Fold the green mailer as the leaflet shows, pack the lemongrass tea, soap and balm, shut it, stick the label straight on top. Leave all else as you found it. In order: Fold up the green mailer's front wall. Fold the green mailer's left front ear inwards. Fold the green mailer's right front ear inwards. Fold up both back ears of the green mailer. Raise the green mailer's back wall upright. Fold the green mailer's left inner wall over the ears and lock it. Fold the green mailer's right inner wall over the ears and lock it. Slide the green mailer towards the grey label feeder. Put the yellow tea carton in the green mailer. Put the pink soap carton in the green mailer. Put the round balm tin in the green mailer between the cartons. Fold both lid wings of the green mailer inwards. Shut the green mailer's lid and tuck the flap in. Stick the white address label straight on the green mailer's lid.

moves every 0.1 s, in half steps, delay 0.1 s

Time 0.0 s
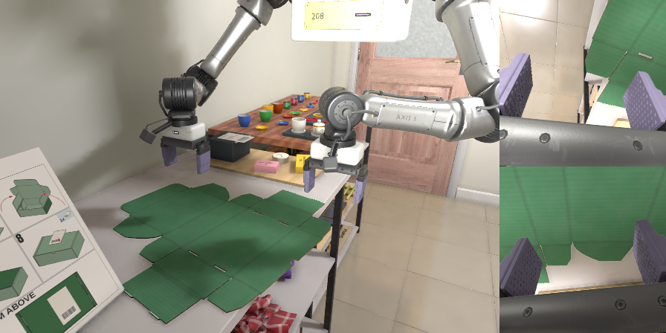C522 R462582448500600500414500551094e460544529 L545583411500600500414500551094e626542418

hold
R500496500 L500496500
R500486500e500486500 L500486500e500486500
R500470500e500470500 L500470500e500470500
R498456500e500456500 L500456500e500458500
R498448500e498454500 L500448500e500454498
R500448500e498454500 L500448500e498454498
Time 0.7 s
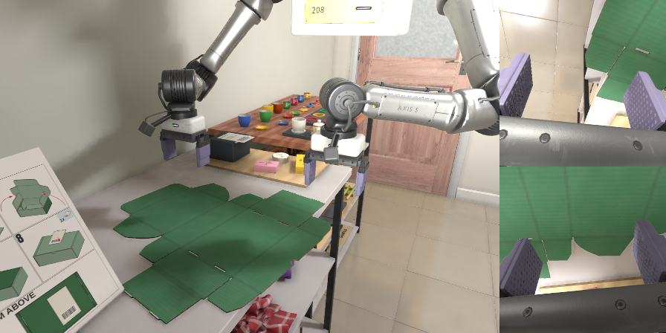C522 R462576448500600500414500551094e460539529 L545578411500600500414500551094e626537418

R500452500e500456500 L500454500e498456500
R500454500e500456500 L500454500e500456500
R500456500e500456500 L500456500e500456500
R500458498e500456500 L498456500e500456500
R500460500e500456500 L500460500e500456500
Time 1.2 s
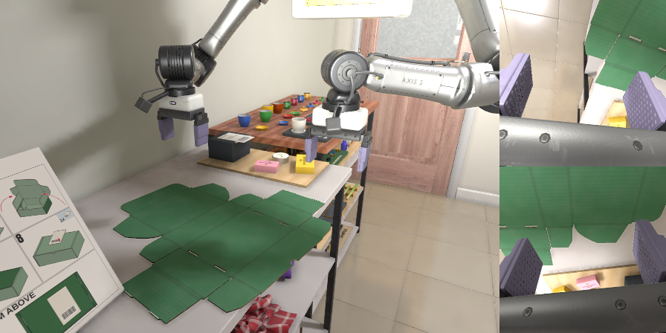C522 R462563448500600500414500551094e460527529 L545565411500600500414500551094e626525418

R500458500e500456500 L500458500e500456500
R500456500e500456500 L500458500e500456500
R500456500e500456500 L500456500e500456500
R500460500e502458500 L500460500e500458502
R500470500e503460503 L500470500e501460504
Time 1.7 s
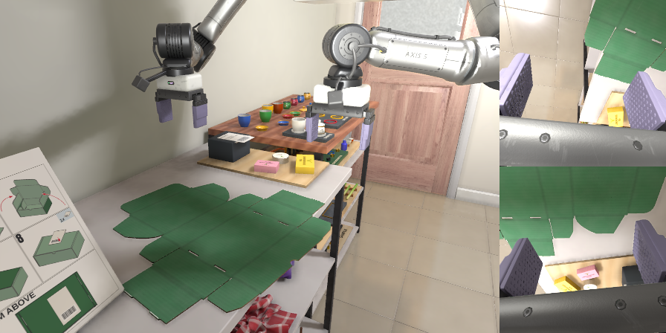C522 R462552448500600500414500551094e460516529 L545554411500600500414500551094e626514418

R502484500e502474500 L500484500e500474502
hold
hold
hold
hold
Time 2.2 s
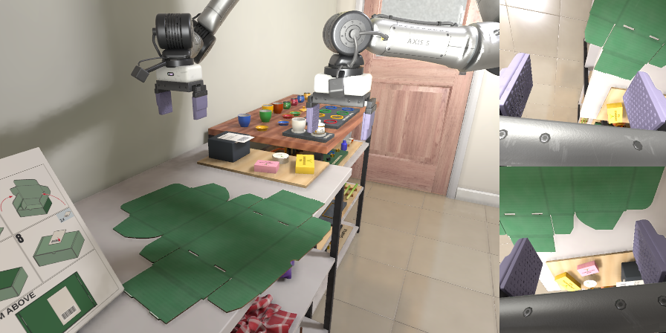C522 R462549448500600500414500551094e460511529 L545550411500600500414500551094e626509418

hold
R504502501500498500500
R516508503502490502500
R539520510503478505500
R563534520505464507500
R587544531507450508500
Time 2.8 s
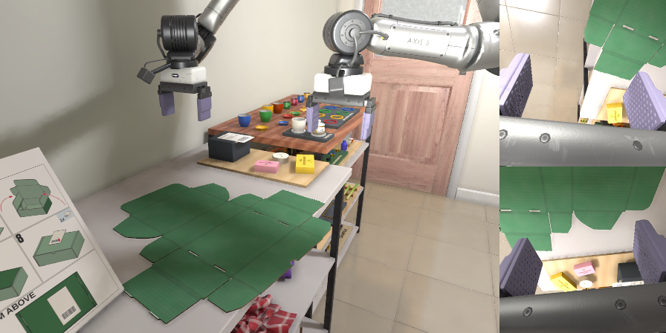C522 R465550448498600501410498544094e461511529 L545550411500600500414500551094e626509418

R610552542508438508500
R629554555509430506500
R644554570507422504500
R652548582506418499500
R652538592505418497500
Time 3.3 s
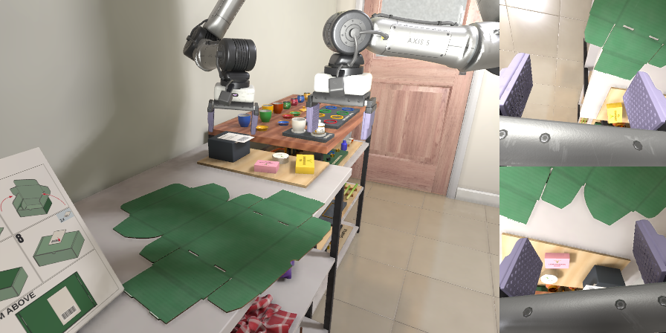C522 R494563461490599504401490490094e467516534 L545550411500600500414500551094e626509418

R648528600504420493500
R638516602502424490500
R622506598503434488500
R602498588501444488500
R576494572500456490500
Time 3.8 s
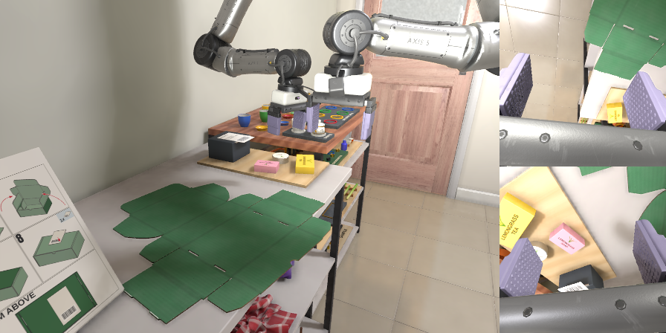C522 R530569486494600501430496429094e473521542 L545550411500600500414500551094e626509418

R552494550500470492500
R529496527501484494500
R510498510
hold
hold
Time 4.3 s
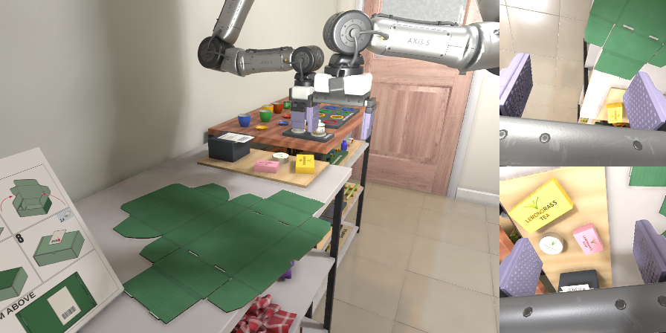C522 R542568498500600500449500414094e476522545 L545550411500600500414500551094e626509418

hold
hold
L504506509500506500500
L513518525498520498500
L524534550497538495500e518516520
L535546575495556493500e528522531
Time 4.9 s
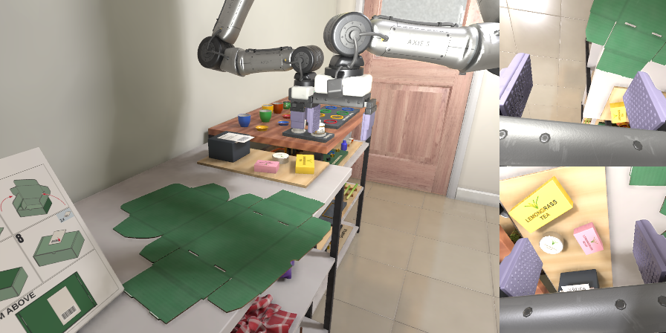C522 R542568498500600500448500414094e476522545 L546551413500600500417501556094e627509419

L548554599495572493500e537526539
L557556615497584493500e544524540
L566552631499592494500e549526546
L568542640503594495500e549522548
L570530640505594497500e551518550
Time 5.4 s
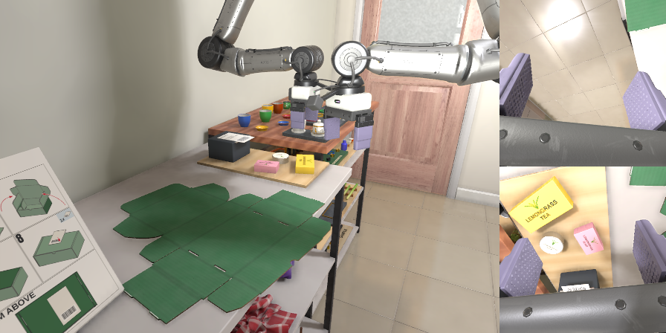C522 R542568498500600500448500414094e476522545 L558564439504600495468507594094e636515428

L567518633508588500500e547514547
L560508621508578502500e544512542
L550500601508564502500e536508534
L537496576507548504500e527504526
L523496546506528501500e517502516
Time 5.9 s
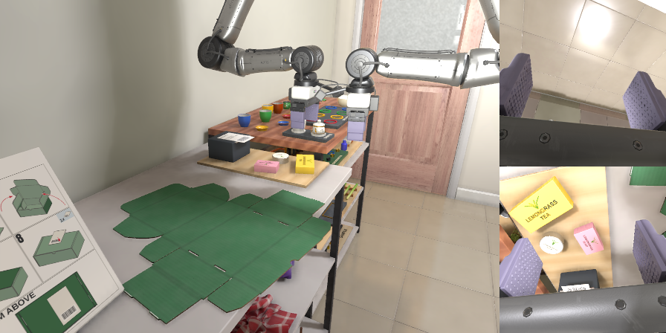C522 R542568498500600500448500414094e476521545 L573569471501600498540502592094e648519440

R500500498 L512498521502512500500
hold
L500500498500500500500
hold
hold
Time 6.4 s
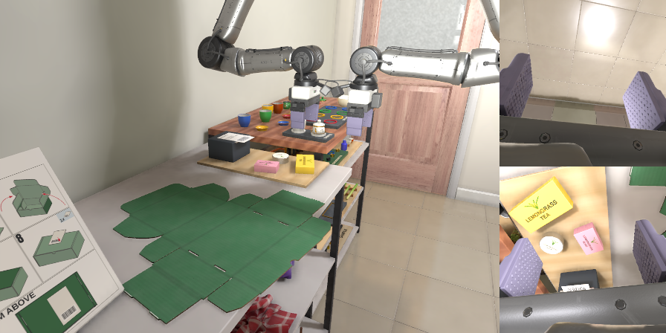C522 R542568498500600500448500414094e476522545 L577568478500600500552500586094e650519442

hold
B500500499
B502500495
B504500489
B506500483
B508500476
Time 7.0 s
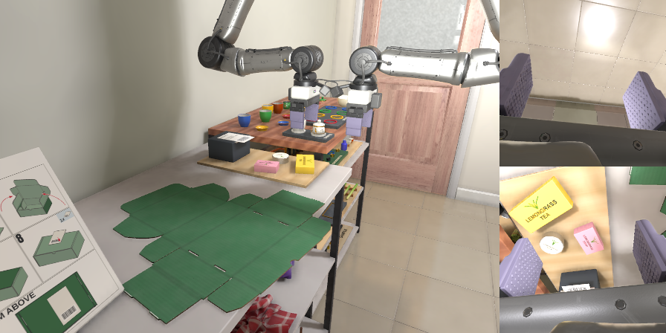C522 R541568498500600500447500415094e476522546 L576568477500600500553500585094e649519440

B511500469
B514501463
L498500500 B517502457
B519502451
B522502445
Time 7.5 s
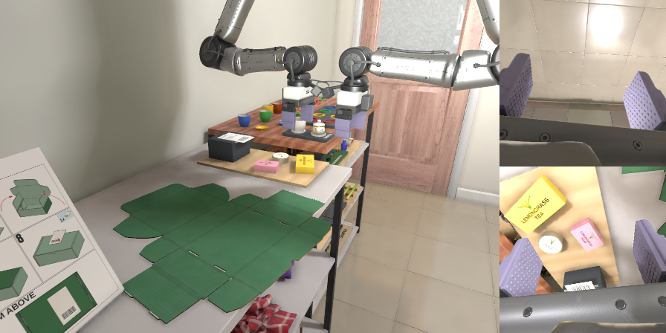C522 R536568496500600500438500422094e476521552 L568568472500600500562500579094e636519427

B525504440
B527506435
B530508430
B532510427
B534512423
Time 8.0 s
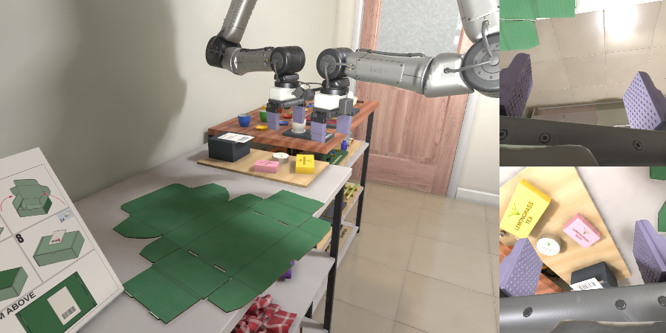C522 R526568493500600500421500439094e482521562 L550568461500600500579500561094e602519398

B536515420
B537519417
B537522414
B537524412
B537527411
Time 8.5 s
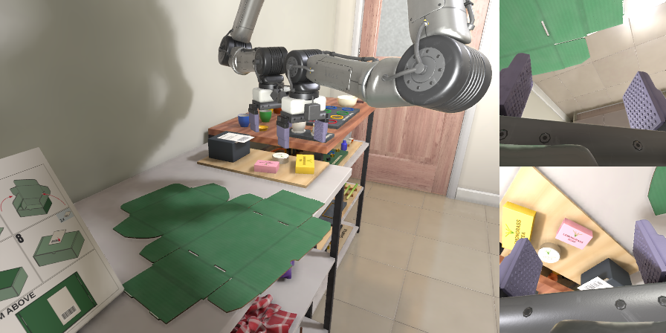C522 R516568487500600500408500462094e491521564 L531568450500600500592500538094e569519378

B536530411
B534533410
B531535410
B529536411
B526537412
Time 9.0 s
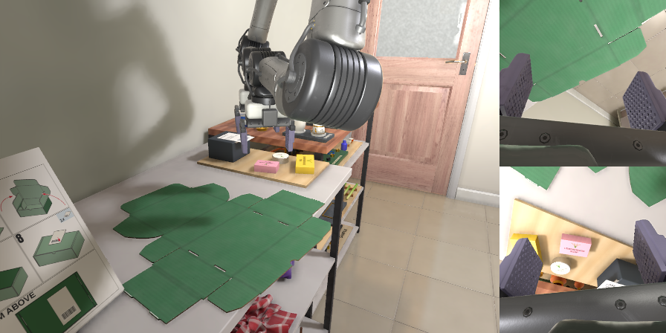C522 R506568477500600500400500496094e511521558 L507568438500600500600500504094e513519355

B523538414
B519538415
B516537418
B513535422
B511533425
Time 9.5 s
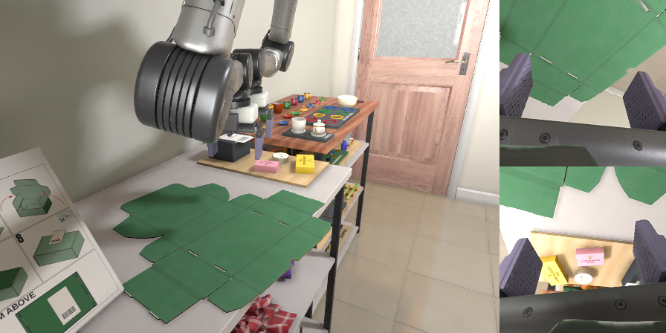C522 R501568468500600500404500526094e530521544 L491568430500600500596500474094e473519349

B508531428
B505529433
B504526438
B503523443
B501520449
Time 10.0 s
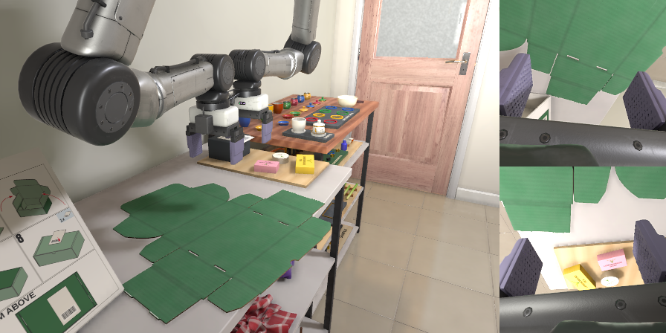C522 R500568462500600500412501547094e544521531 L482568427500600500588500453094e450519352

B499518454
B499515460
B500513466
B500510473
B499507480
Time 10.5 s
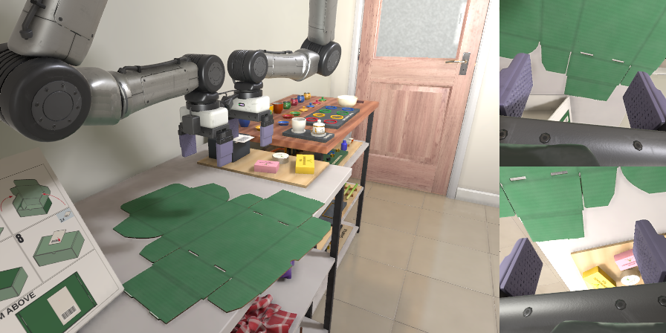C522 R501568458500600500420500561094e555522519 L477568426500600500580500440094e434519357

B499504486
B500502493
hold
hold
hold
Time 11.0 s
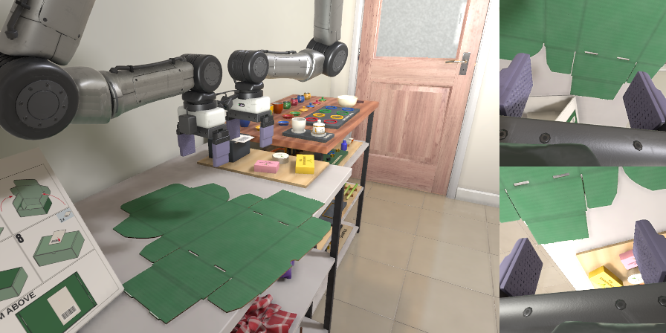C522 R501568457500600500423500564094e558522515 L476568426500600500577500436094e430519359

hold
R498502500 L500500498500500500460
R497510495 L502506490500500500460
R492520488 L507514479498500498460
R486534479 L511526457
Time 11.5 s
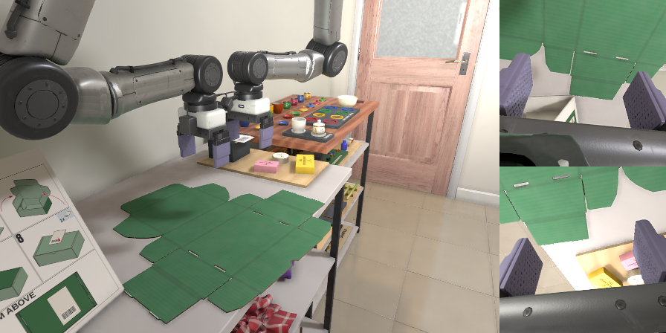C522 R500570456500600500423500564094e558522514 L476569424500600500577500436094e430518357

R482548471 L517538440497500497500
R479556465 L525548424497502495460
R477560464 L530554417497502495460
R477560464 L539556416495502495460
R477560466500502500500 L550556421495500495460
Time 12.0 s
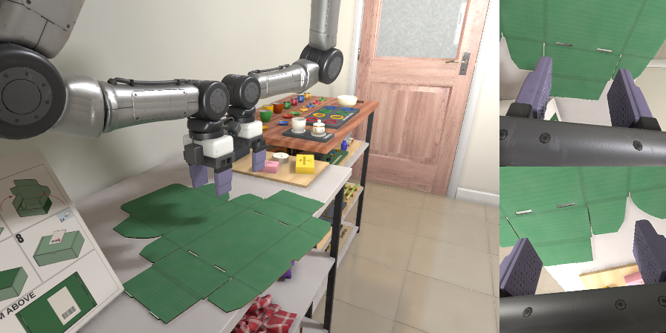C522 R495584447500600500423501564094e552527505 L483581405504600496576495435051e433515344

R477560466 L562554432497500495460
R475562466 L572552440498500498460
R477562464 L580550452500500500467
R479560467 L588548462e559522501
R482558471 L593544467
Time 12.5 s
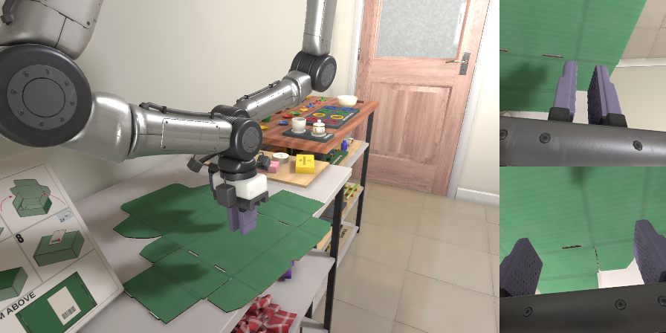C522 R490599439501600500424501565094e546530496 L500594392506600495576493436011e443517340

R482556478 L592542473
R491550486 L587544476
R495542493 L573546483
R498532500 L550550495
R498526500 L524552503
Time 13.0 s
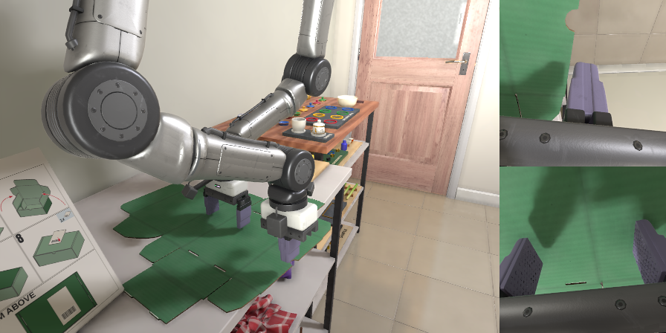C522 R487612435501600500424501565094e540531486 L522607386505600495576493436000e463524344

R498522500 L507544506
R500518500 L501532506
R502516500 L499516504
hold
R502516500500500500500
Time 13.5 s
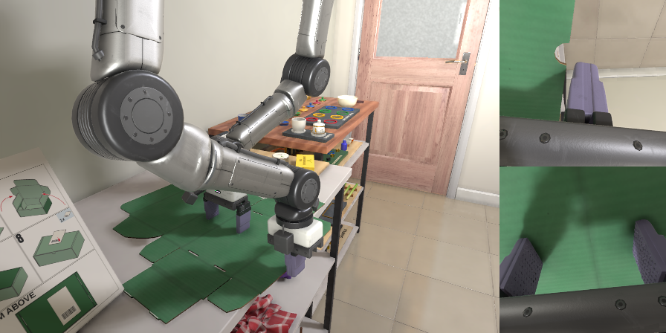C522 R487614435500600500424500565094e539531485 L523614388506600495576493436000e466525347

hold
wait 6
L496502501
L491504504
L488504508
L488502510
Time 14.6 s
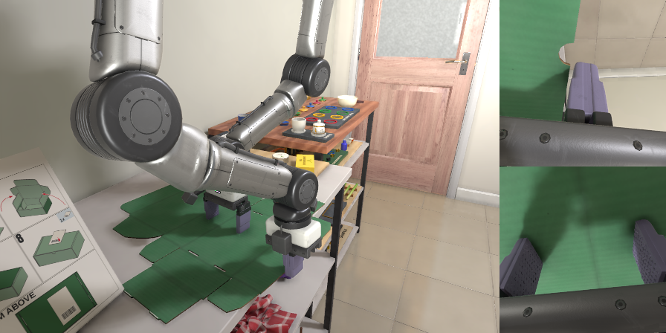C522 R487614435500600500424500565094e540531485 L522615388506600495576493436000e465525347

L490500508
L490498506
L490486508503500503500e486500499
L488472510505500505500
L483464513507500508500
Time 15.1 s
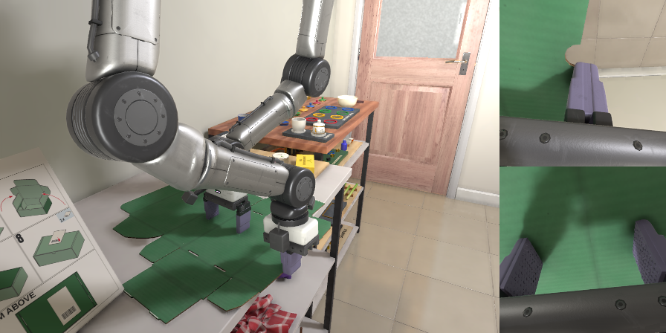C522 R486614435500600500424500565094e540532485 L521612389505600495576493435000e463525347

L482462517507500508500
R502516500500500500500 L477464520507500508500
L477468520507500508500
L497494503
L520522484
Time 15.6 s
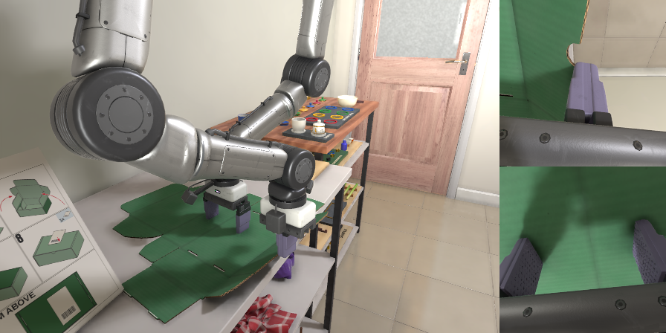C522 R486614435500600500424500565094e539532485 L519604391501600499576498435000e461524345

L525544479
L518548483502500500500
L501536496
L490514506
L485492511
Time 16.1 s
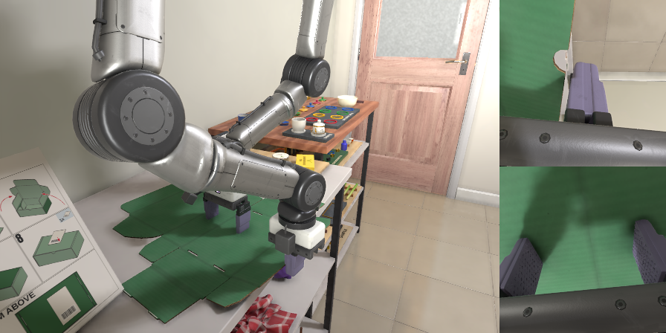C522 R486614435500600500424500565094e540532485 L522614388500600500576500435000e466525346

L486476509
L488466508
L483464511e476494497
L478462516
L473462521
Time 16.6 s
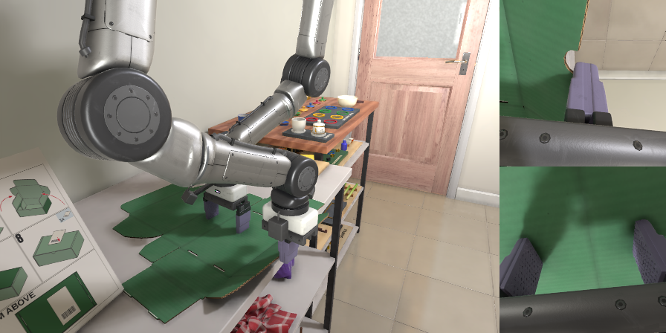C522 R486614435500600500424500565094e539531485 L519607391500600500576500435000e462524345

L463462531502500498500
L450466540507500497500
L438482552509500496500
L433502555507500495500
L443514545505500497500
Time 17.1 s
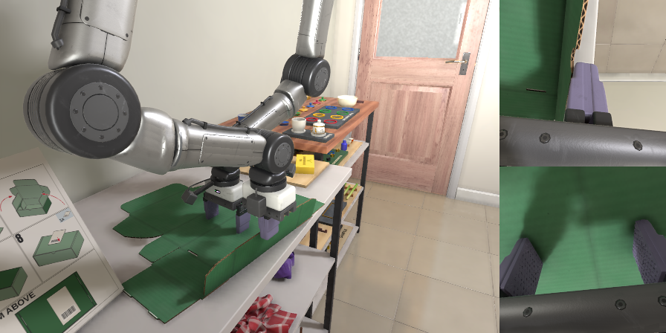C522 R486614435500600500424500565094e539531485 L509599400503600504576500435000e454523345

L463516531
L482512515
L490508506502500500500
hold
L498504500
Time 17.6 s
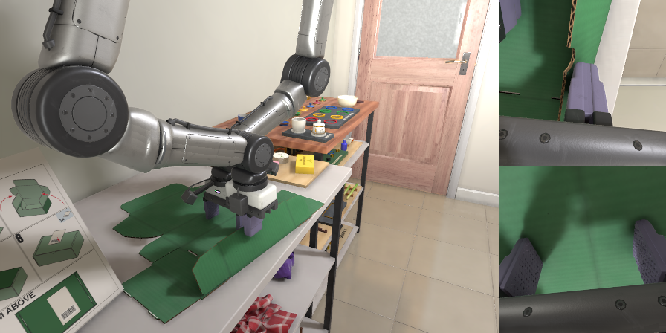C522 R486614435500600500424500565094e540531485 L502602405505600505576500435000e449523348

L498502498
L504492493498496500500
L507480485498494502500
L511462470497486503500
L513450450495480505500e507482457
L503464419495470503500e501470437
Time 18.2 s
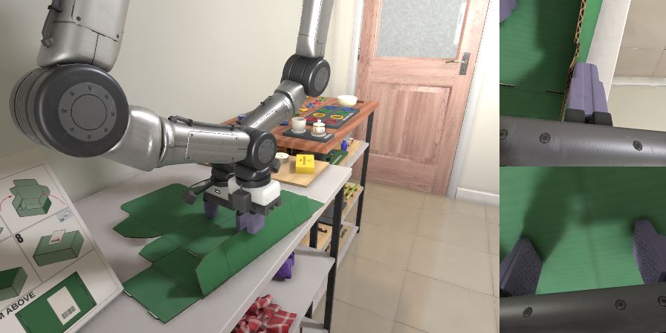C522 R486614435500600500424500565094e540531485 L504598402503600504579500439000e450522345

L492490398495464503500
L484504386496460501500
L483506388498462502500
L481520402498462502500
L479538418498460502500
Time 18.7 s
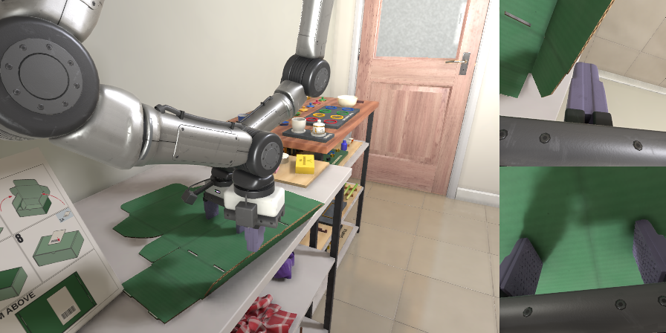C522 R486614435500600500424500565094e540532485 L502594375501600501595500469000e450509323

L478560442500460500500
L476574462500460500500e512502501
L472560488500460500500e508510510
L466534507500460500500
L457506519498462500500
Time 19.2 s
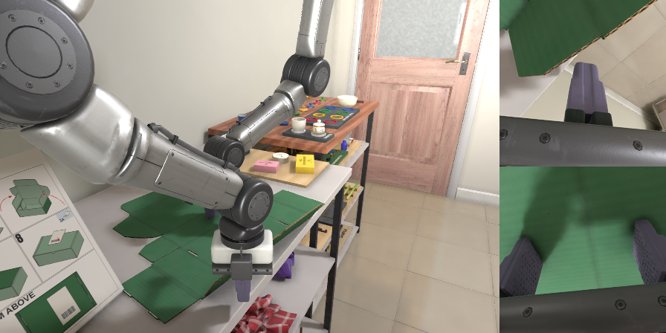C522 R486614435500600500424500565094e539531485 L497608365500600501600500501000e452508322

L451488528498462500500
L450478542500462500500
L456476552502462498500
L469480569508462493500
L481488578510464490500
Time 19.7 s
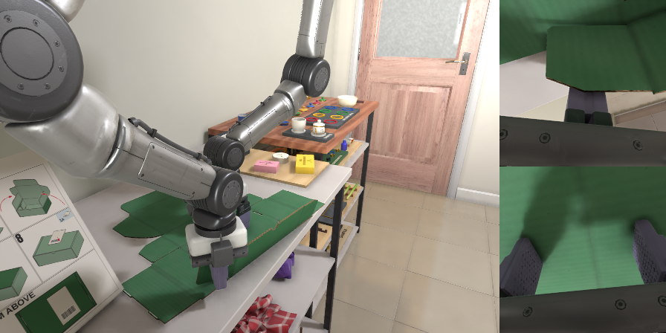C522 R486614435500600500424500565094e540531485 L486606373501600501594499535000e449507322

L497498581513466486500
L508508575514468485500
L517520561512468482500
L524526548512468480500e520522523
L532528533510470482500e525520518
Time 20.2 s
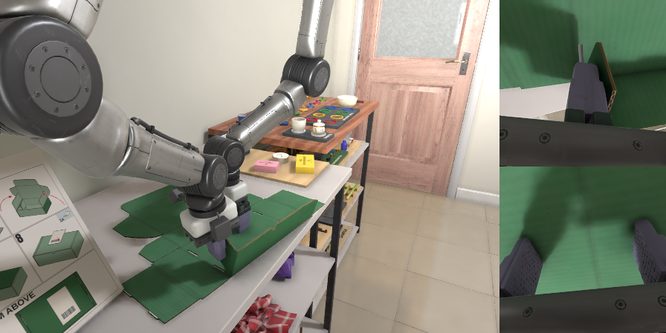C522 R486614435500600500424500565094e540531485 L485606392511599513578484560000e452512327

L536526524507474485500e532518513
L538520512504482491500e535514510
L531512507501490496500e529510506
L520506500e518506504
hold
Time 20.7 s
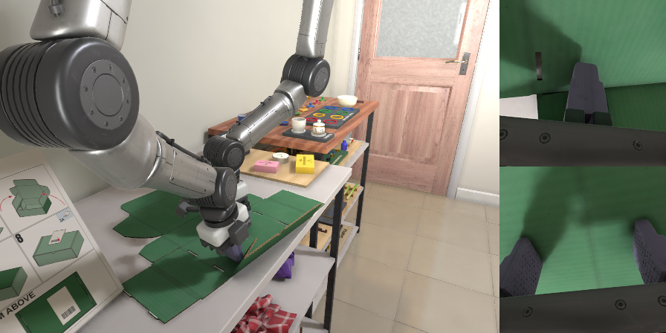C522 R486614435500600500424500565094e540531485 L493612398518596521563472573000e459516330

hold
hold
L491498504500500502500
L481494512497500503500
L463486527495500505500
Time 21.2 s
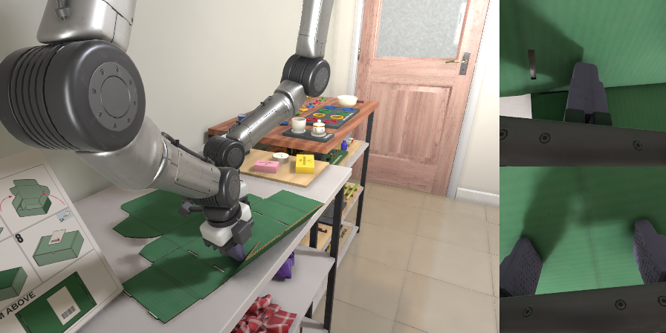C522 R486614435500600500424500565094e540531485 L492612399517596520563474573000e459516331

L449480536490500508500
L434478529487500512500
L426480509485500513500
L423490467485500513500
L426496435485500513500e458472475
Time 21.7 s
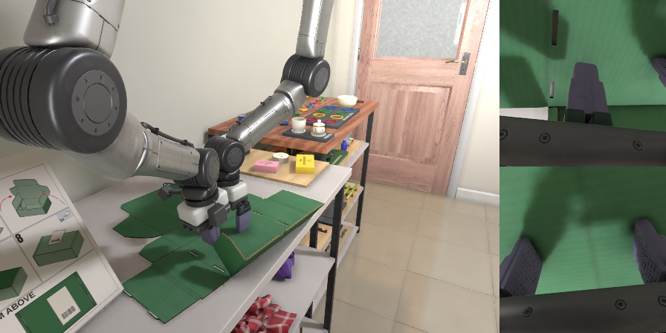C522 R486614435500600500424500565094e540531485 L478607404509599511564486575000e454517334

L429502413483500513500
L428502415485500513500
L433506412488500510500
L438506411492500508500
L438508411494500507500
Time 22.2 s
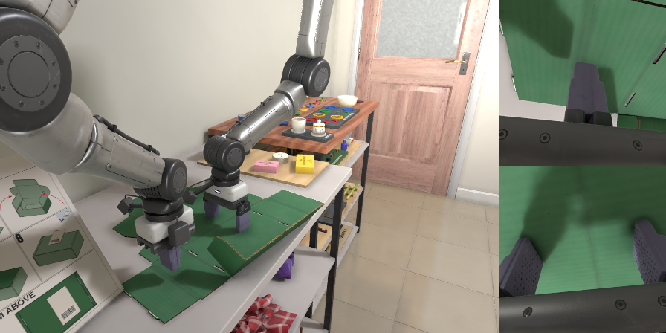C522 R486614435500600500424500565094e540531485 L459608380498600498565503576000e443506323

L441508415495500505500e467460472
L450516428495500503500e475472484
L464524447495500503500e489488495
L484528472
L497526493
